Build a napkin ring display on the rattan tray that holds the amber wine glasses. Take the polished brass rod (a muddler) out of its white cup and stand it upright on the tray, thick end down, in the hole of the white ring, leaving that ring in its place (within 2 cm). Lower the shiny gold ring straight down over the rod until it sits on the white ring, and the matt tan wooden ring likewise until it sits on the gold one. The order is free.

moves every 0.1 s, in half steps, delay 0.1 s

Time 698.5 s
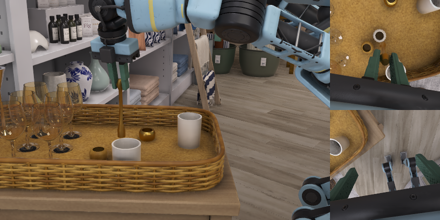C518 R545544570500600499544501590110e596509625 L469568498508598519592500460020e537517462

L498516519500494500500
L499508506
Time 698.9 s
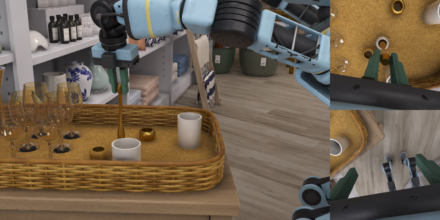C518 R545544570500600499544501590110e596509625 L468572503507598519594500465020e536519463

hold
L500502500
L501506498
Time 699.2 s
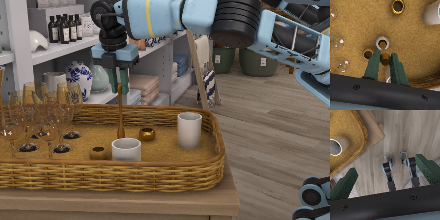C518 R545544570500600499544501590110e596509625 L468572503507598519594500465020e536520463

L501514498
L501518498
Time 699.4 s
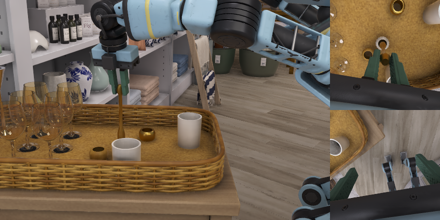C518 R545544570500600499544501590110e596509625 L468573503507598519594500465020e536520463

L503522499
L502524501
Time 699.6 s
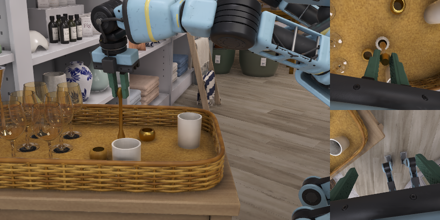C518 R545544570500600499544501590110e596509625 L469576503507598519594500465020e536520463

L500526500
L500526500
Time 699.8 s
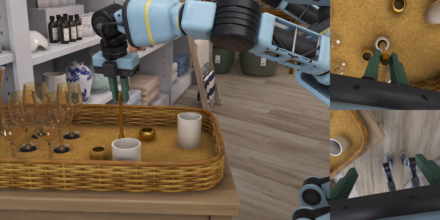C518 R545544570500600499544501590110e596509625 L469578503507598519594500465020e535521462

L500528500
L500522500
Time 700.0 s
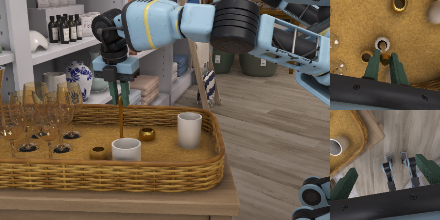C518 R545544570500600499544501590110e596509625 L469581503507598519594500465020e535522462

L500514500500500500536
L500506500
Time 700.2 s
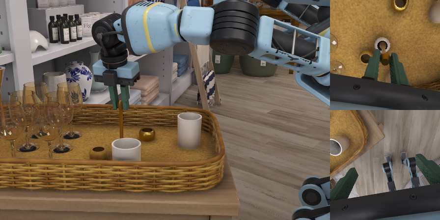C518 R545544570500600499544501590110e596509625 L469583503507598519594500465020e535523461

L500504500
hold
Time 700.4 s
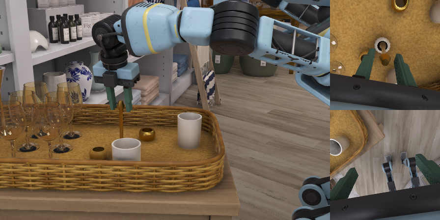C518 R545544570500600499544501590110e596509625 L469584503507598519594500465044e535524461

hold
hold
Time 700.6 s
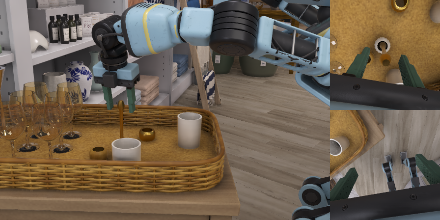C518 R545544570500600499544501590110e596509625 L469584503507598519594500465056e535524461

hold
hold
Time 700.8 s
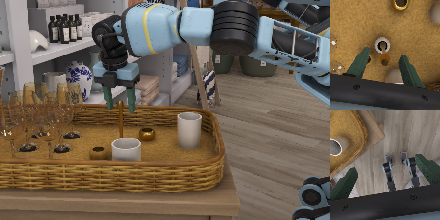C518 R545544570500600499544501590110e596509625 L469584503507598519594500465056e535524461

hold
hold
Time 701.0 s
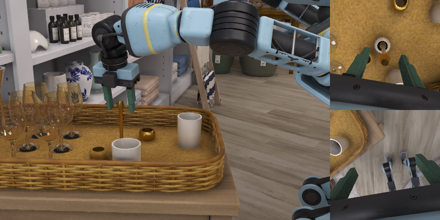C518 R545544570500600499544501590110e596509625 L469584503507598519594500465056e535524461

hold
hold
hold
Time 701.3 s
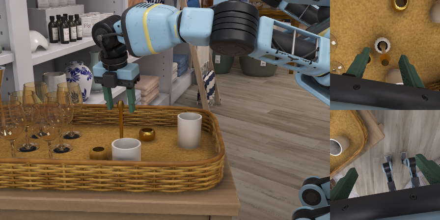C518 R545544570500600499544501590110e596509625 L469584503507598519594500465056e535524461

hold
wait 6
L500488500500500500513
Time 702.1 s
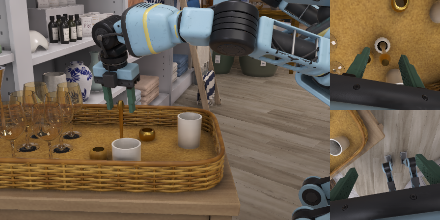C518 R545544570500600499544501590110e596509625 L469584503507598519594500465056e535524461

L500476500
L500460500
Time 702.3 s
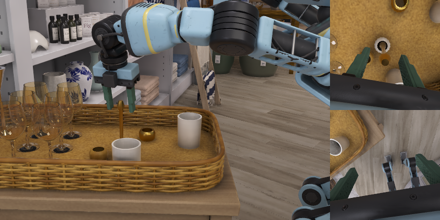C518 R545544570500600499544501590110e596509625 L469584503507598519594500465061e535523461

L501452503
L507462512505496498500
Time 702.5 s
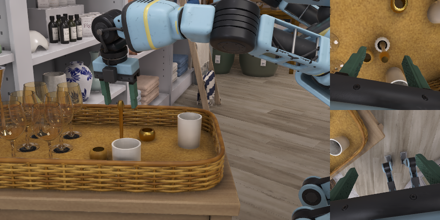C518 R545544570500600499544501590110e596509625 L469580503507598519594500465069e535522462

L517480526508492497500
L526504543513488495500
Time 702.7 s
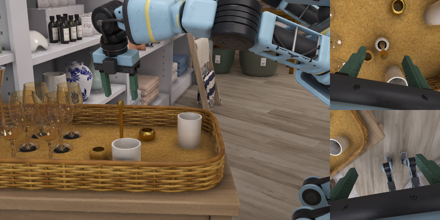C518 R545544570500600499544501590110e596509625 L469575504507597521594500466069e536520462

L536522559519484493500
L543538572523480493500
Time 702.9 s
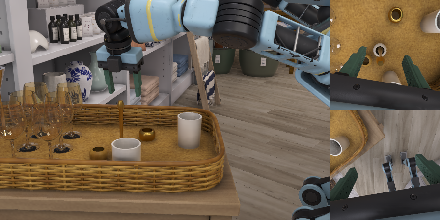C518 R545544570500600499544501590110e596509625 L472575509508596526595500470069e537520460

L547550578525480494500
L543566572522480495500
